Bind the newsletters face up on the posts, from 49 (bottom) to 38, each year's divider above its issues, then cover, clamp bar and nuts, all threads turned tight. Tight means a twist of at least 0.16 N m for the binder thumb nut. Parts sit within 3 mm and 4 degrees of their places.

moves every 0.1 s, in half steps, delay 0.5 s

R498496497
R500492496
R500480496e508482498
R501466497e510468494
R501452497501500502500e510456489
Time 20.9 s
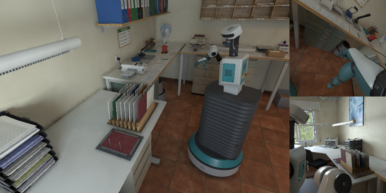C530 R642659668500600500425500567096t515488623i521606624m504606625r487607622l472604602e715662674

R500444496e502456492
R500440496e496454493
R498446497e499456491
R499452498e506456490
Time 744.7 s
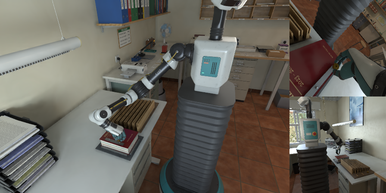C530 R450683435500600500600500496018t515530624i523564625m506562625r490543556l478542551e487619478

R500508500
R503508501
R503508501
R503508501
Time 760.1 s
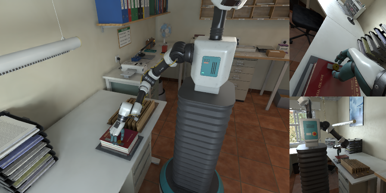C530 R450688434499600501445500416031t515524624i524570625m506570625r490541566l479540559e500618523

R502496496501428497500
R501496497499422498500
R503496498499410498500
R503496498500396500500
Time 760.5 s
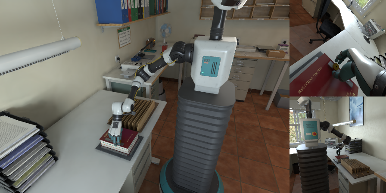C530 R450688435499600500490500401031t515524624i524570625m506570625r490541566l479539560e490608522

R505496497502388499500
R505496497502392499500
R504496500503414498500
R504496500504442500500
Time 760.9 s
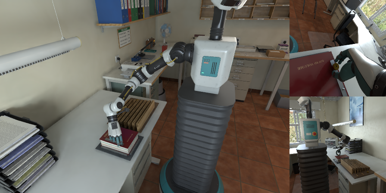C530 R450688435499600500538501407031t515524624i524570625m506570625r490541566l479539560e486610513

R504494502504470500500
R504496502503490501500
R502496503
hold
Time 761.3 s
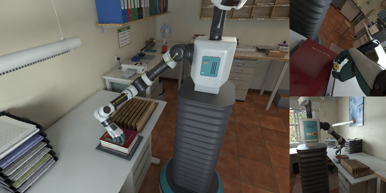C530 R450688434499600499589500455031t515524624i524570625m506570625r490541566l479539560e487618490

Rt500502500i500499500m501499500
Rt500505500i500496500m501496500
hold
R503496501500502500500t500504500i500496500m500496500
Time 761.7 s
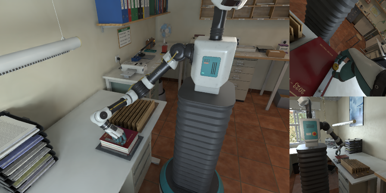C530 R450688434500600500598500480031t515524624i524570625m506570625r490541566l479539560e487619480

Rt500499500i500496500m500496500
R503496501500502500500i500496500m500496500
R503496501500502500500i500496500m500496500
R503496501500508500500i500501500m500496500
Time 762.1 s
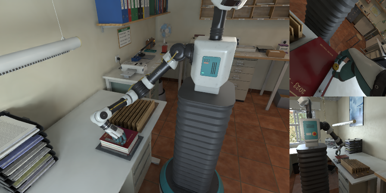C530 R450688434500600500598500480028t515526624i524569625m507569625r490541566l479539560e488619480

R501496502500514500500m500495500
R501498502501532502500t500506499i499497499m500498499
R501498502501550502500t501514497i499492499m499496498r500500497l501501498
R501498502498576501500t502520494i498489497m499492496
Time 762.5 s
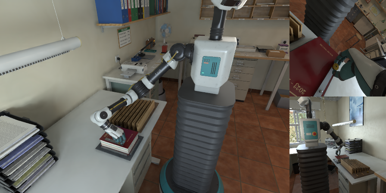C530 R450688434500600500598500479022t515527624i524564625m507564625r490541566l479539560e487619480

R501496502498596501500t503521494i498489497m499490496r500500497l501500497
R501496502498604501500i498488496m499489495r500500497l500500498
R501496502498602501500t503520494l500500498
R502496499498596501500r500500497l500500498
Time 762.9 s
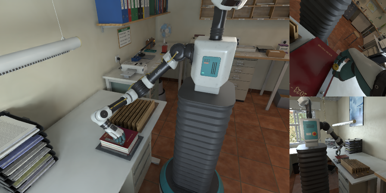C530 R450688434500600500595500469021t515527624i524564625m507562626r490541566l479539560e487619484

R502496499498584501500i498487496r500500497l501501498
R502496499498574501500
R502498499498570501500r500501497l500501498
R503498498498568501500
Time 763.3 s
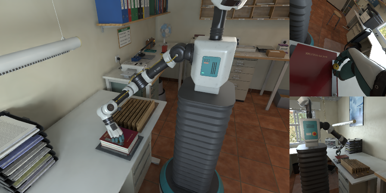C530 R450688434499600501562501422017t514530624i524563626m506562625r490540562l479539557e486614504

R503496498498568501500m501491497l500500498
R503496498498566501500
R503496498498572501500r500501499l500501499
R503496498500580500500
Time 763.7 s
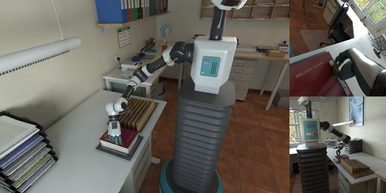C530 R450688434500600501510501400017t514530624i525563626m505561625r490540559l479540554e487608518

R503498498500588500500
R502498496501598502500t506520493r499501499
R502496496501606502500
R501496497501614502500
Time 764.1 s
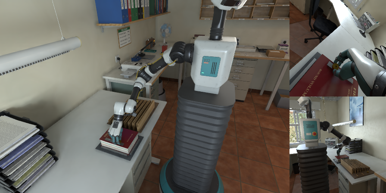C530 R450688435500600500465500406017t514530624i525562626m506561625r490541557l479541552e495612523

R501496497500614500500
R502496496500616500500
R502496496503616501500
R501496495503614501500
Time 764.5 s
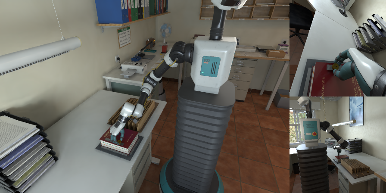C530 R450688435500600500420500440017t513530624i525562626m507561625r490542556l478542551e507625520

R501496495502612499500
R500496496500592500500t507522493m499492496
R500496496502566499500
R501496497502538499500
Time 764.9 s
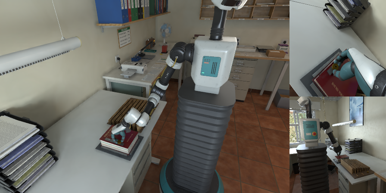C530 R450688435500600499401500513017t513529624i525562626m507560625r490543556l478542551e518638501

hold
hold
hold
Rt503512497i498493498m500496499
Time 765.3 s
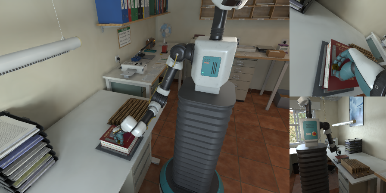C530 R450688435500600499434500575017t513529624i524561626m506560625r490543556l478542551e518639480

R498496497500496500500t500501500i500499500m500499500
R498496497500492500500t500498500i500502500m500502500
R501496497500484500500t500496500i500504500m500504500
R501498497500470500500t501494500i500509500m500508500r500499502l500499501
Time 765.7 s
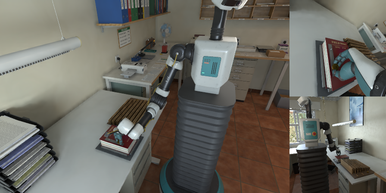C530 R450688435500600500447500585017t515528624i524561626m506560625r490543556l478542551e516638475

R502498499500452500500i500507500m500509500r500499504l501498503
R502498499500422500500t501499500m500505500l501497504
R503496501500400500500t500502500i499501500r500499506l501499505
R503496501500388500500t500502500
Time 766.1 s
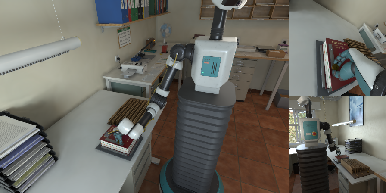C530 R450688435500600500445500584020t514526625i525562626m506561625r490543556l478542551e516638475

R503496501500384500500m501500500r500500503l500500503
R502498499500382500500r500500502
R502498499498382501500r500500502l500500502
R501496497497382499500
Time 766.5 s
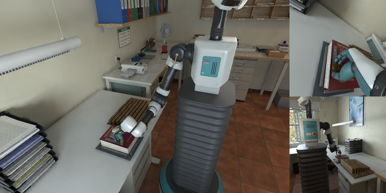C530 R450688434500600500422500563034t515521624i524570626m506570625r490541559l479540554e519640483

R503496498499386498500r500500502
R502496496499400498500
R501496497497412499500
R501496497497422499500
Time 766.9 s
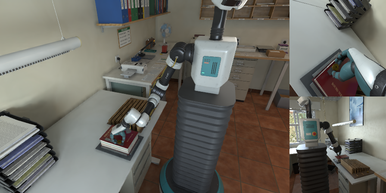C530 R450688435500600501400500491032t515523624i523570626m506570625r490541564l478539558e517636506

R500496500500428500500
R500498500502432499500
R499496498502434499500
R501496497499432498500
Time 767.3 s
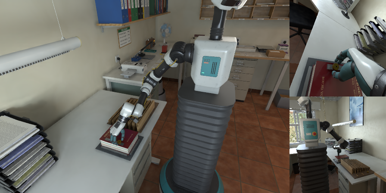C530 R450688435500600501434501425032t515523624i523570626m507570625r490541566l478539560e503621522

R501496497499430498500
R503496498499428498500
R503494498502424499500
R503494498502410499500
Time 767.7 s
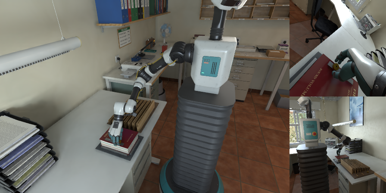C530 R450688435499600501479500402032t515523624i523570626m507570625r490541566l478539560e492610522

R503494498502396499500
R503496498501386497500
R503496498501392497500
R505496497502412499500
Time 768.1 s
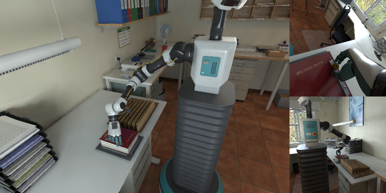C530 R450688435499600500525500403032t515523624i523570626m507570625r490541566l478539560e487608516

R504496500503440501500
R504496502503470501500
hold
hold
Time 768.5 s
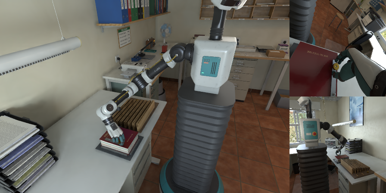C530 R450688435499600500579501439032t515523624i523570626m507570625r490541566l478539560e486616497

hold
Rt500503500i500496500m500497500
Rt500505500i500494500m500495500
R503496501500502500500t500505500i500494500m500495500
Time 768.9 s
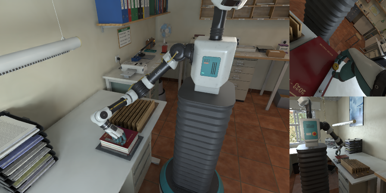C530 R450688434500600499598500480032t515523624i523570626m507570625r490541566l478539560e488619480

Rt500505500i500493500m500495500
R503496501500504500500t500500499i500494500m500495500
Rt500499500i500499499m500495500
R503496501501510502500t500505499i500495498m500498499
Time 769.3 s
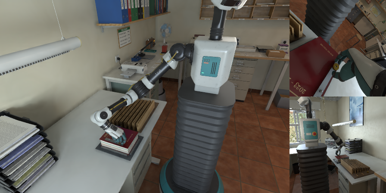C530 R450688434500600500598500480031t515524624i523570626m507569625r490541566l478539560e488619480

R501496502501518502500t501514497i499492498m499496498r500500498l501500498
R500496500500538500500t502519495i499490498m499495497r500500497
R500496500500558500500t502517495m499494497l501500497
R500496500500582500500i498490496m500493497r500500497
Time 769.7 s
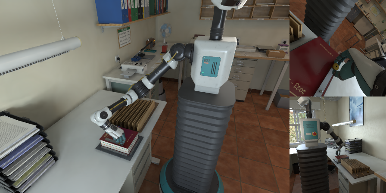C530 R450688434500600500598500479021t515527625i524563626m507563626r490541566l478539560e487619480

R503496501498600501500t503517495i497488496r500500497l501500498
R503496501498606501500t504519495i497487496m500492497l501500498
R501496502498602501500t504521493m500491496r500500497l500500498
R500498500498590501500i497487495l500500498
